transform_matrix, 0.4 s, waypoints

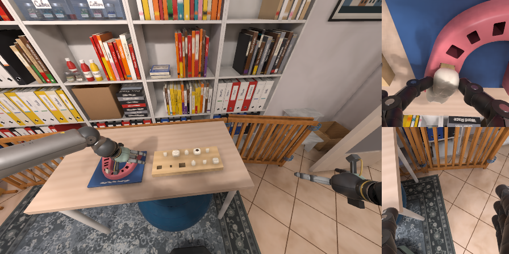R 356 -529 962, 67 -14 -73, -15 -99 5, 126, tips 0 -75 145, 23 74 147, 0 74 147, -23 74 147. L 596 315 818, 39 -2 -92, 5 100 0, 30, tips 0 25 145, 23 -86 140, 0 -23 147, -23 -86 140. Base. Camera 137 -6 1442, 75 -5 -66, -7 -100 0
right matrix: 0.731 -0.149 0.666 0.356 -0.076 -0.987 -0.138 -0.529 0.678 0.051 -0.733 0.962; gripper: 0.126; thumb: 0.000 -0.075 0.145; index: 0.023 0.074 0.147; middle: 0.000 0.074 0.147; ring: -0.023 0.074 0.147
left matrix: -0.920 0.048 0.389 0.596 0.043 0.999 -0.020 0.315 -0.389 -0.001 -0.921 0.818; gripper: 0.030; thumb: 0.000 0.025 0.145; index: 0.023 -0.086 0.140; middle: 0.000 -0.023 0.147; ring: -0.023 -0.086 0.140
base: 0.000 0.000 0.000

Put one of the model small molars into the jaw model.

right matrix: 0.730 -0.150 0.667 0.356 -0.076 -0.987 -0.139 -0.529 0.679 0.051 -0.732 0.962
left matrix: -0.920 0.048 0.389 0.596 0.043 0.999 -0.021 0.315 -0.390 -0.002 -0.921 0.808; gripper: 0.015; thumb: 0.000 0.020 0.144; middle: 0.000 -0.015 0.145
